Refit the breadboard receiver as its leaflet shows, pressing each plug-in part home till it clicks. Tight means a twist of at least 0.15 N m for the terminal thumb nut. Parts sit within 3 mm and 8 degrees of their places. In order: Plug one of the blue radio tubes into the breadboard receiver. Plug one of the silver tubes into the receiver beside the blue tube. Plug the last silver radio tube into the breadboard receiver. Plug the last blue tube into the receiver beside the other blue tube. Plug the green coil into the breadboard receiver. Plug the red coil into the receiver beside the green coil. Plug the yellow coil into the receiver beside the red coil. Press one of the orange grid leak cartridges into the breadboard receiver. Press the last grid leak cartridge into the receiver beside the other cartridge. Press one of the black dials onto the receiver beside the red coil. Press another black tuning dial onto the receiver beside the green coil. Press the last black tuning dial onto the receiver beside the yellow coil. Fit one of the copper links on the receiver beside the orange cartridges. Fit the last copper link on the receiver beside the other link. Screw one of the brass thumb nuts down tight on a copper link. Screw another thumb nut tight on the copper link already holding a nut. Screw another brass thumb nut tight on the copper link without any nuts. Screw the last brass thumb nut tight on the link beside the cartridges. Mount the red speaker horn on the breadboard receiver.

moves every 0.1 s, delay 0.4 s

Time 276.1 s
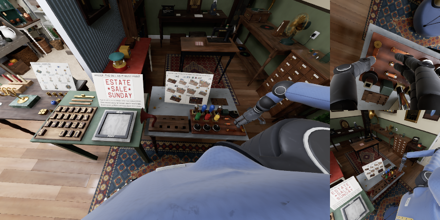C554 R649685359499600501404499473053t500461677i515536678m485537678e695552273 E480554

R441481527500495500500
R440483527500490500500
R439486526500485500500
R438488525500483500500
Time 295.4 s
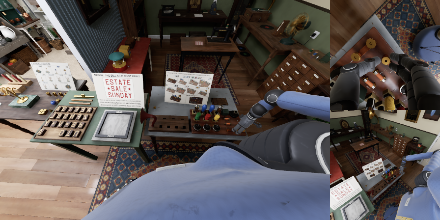C554 R646697352500600500436500423023t500476677i515522678m485522678e695559271 E480554

R498500499500449500500e500496504
R498500499500449500500
R498500498500450500500e500494504
R499500498500451500500e501496500
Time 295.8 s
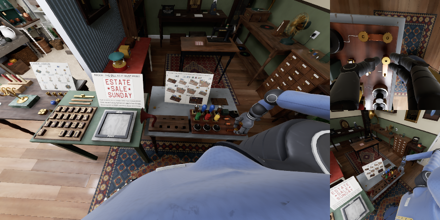C554 R645697352499600500504500400023t500476677i515522678m485522678e695556273 E480554

R499500498500451500500
R499500498500451500500e501495501
R499500498500452500500
R500500498500455501500e500498499
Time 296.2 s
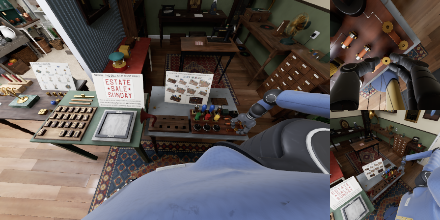C554 R645697352500600499571500430023t500476677i515522678m485522678e695554275 E480554

R500501498500470501500
R500500499500488500500
hold
R499500499
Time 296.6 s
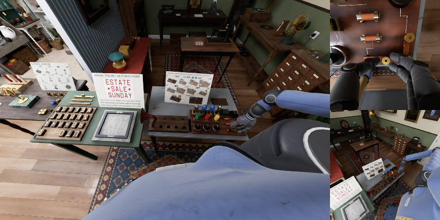C554 R645697351500600499600500494023t500476677i515522678m485522678e695552276 E480554

hold
hold
R499501499501501500500t500505500i500496501m500494500
R499501499501504500500e500494502
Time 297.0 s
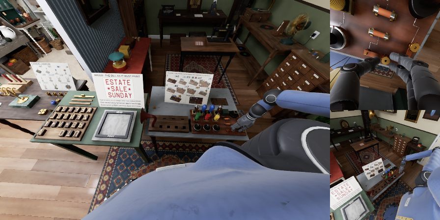C554 R645697351500600499598500521023t500476677i515522678m485522678e695552276 E480554

R500501499500515500500t500505500i500496500m500494499e500491506
R499501500500526500500t500501500i500494500m500498500
R499500500500531500500t500502499i500498499m500498499
R499500500500537500500t500505498i500497499m500496499e500504497
R499500500500544500500t500508497i500496498m500493498
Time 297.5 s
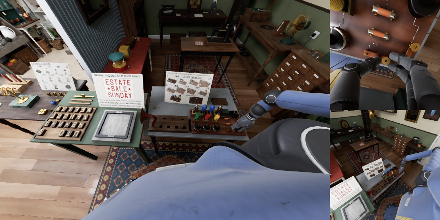C554 R645697351500600500598500518018t500479677i515520678m485519679e695551277 E480554

R500500500500548499500m500494498e501504497
R500500500500550499500m500494498
R500500500500550500500e501505494
R500500500500550500500
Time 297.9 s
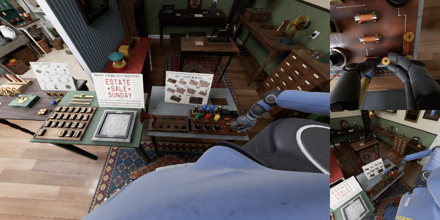C554 R645698351500600499596500474014t500480677i515517678m485517678e695550277 E480554

R500500500500550500500e500505496
R500500499500550499500
R500500499500550499500e501506494
R500500499500550500500
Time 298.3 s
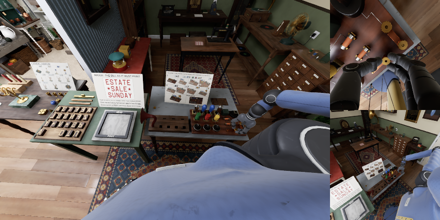C554 R645698352500600500555500416013t500481676i515516678m485516678e695552276 E480554

R501500499500550500500e500508493
R500500499500550500500
R500500498500550499500e501506493
R500500498500550499500
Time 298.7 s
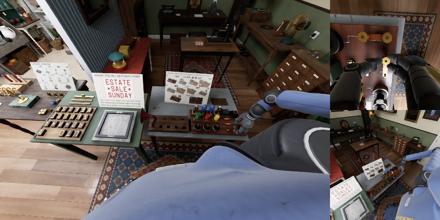C554 R645698352500600500485500401012t500482676i515516678m485516678e695553275 E480554

R500500498500550500500e500507493
R500500498500550500500
R499500498500550500500e500508493
R499500498500550500500
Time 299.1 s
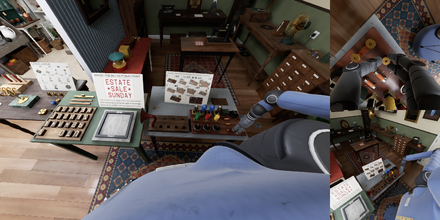C554 R646698352500600500422500437012t500482676i515516678m485516678e695556273 E480554

R499500498500550500500e500507494
R499500498500550499500e499509496
R499500498500550500500
R499500498500550500500e499508495
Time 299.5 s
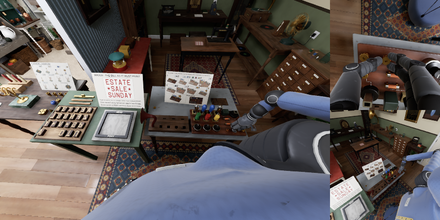C554 R646698351500600500400500506012t500482676i515516678m485516678e695559270 E480554

R499500498500549500500
R499500499500547500500e499509496
R499500499500547500500e499508496
R499500499500548500500e499509495
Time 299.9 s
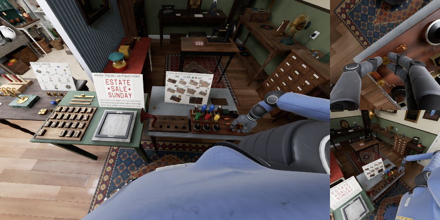C554 R646698351500600501430500572012t500482676i515516678m485516678e695562268 E480554

R499500499500548500500e498510497
R499500499499548500500
R499500500500549500500e499508496
R499500499500546500500e498510495
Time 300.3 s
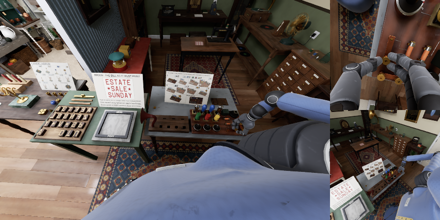C554 R646698350500600500494500600012t500482676i515517678m485516678e695565266 E480554

R499500499500529500500
R500500499500511500500
hold
hold
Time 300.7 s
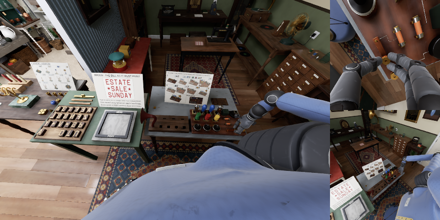C554 R645698351500600500561500579012t500481676i515516678m485516678e695568265 E480554

R500499499t500505499i500497499m500496499
R500498499500498499500t500502500i500499500m500499500e502490504
R500499499500489499500t500499500i500501500m500501500e503481509
R500499498500479500500t500498500i500502500m500502500
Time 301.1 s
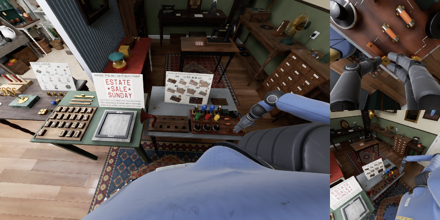C554 R645698351500600500580500560012t500481676i515516678m485516678e694570264 E480554

R500499498500474500500t500497499i500504500m500504500
R500500499500473500500m500504500e500497502
R500500499500466500500t500498500
R500500499500457500500t500499500i500501500m500503500e501494501
